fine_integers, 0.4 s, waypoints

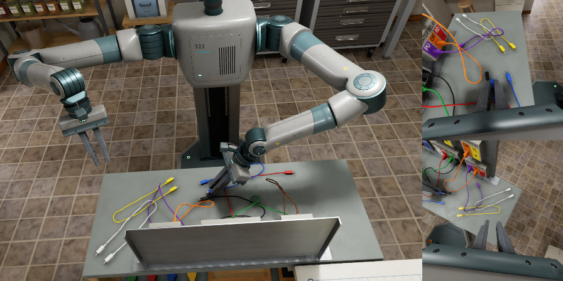R 527 -383 226, 29 11 -95, 34 -94 0, 22. L 543 -40 35, 11 -56 -82, -98 -19 0, 11. Base. Camera 1130 -25 1002, -64 -1 -77, 4 100 -5
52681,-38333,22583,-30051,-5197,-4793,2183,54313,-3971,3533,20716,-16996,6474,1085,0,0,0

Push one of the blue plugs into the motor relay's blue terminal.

52619,-38321,22639,-30052,-5196,-4804,2184,56868,372,10904,23685,-13686,7473,0,2,-7,-2
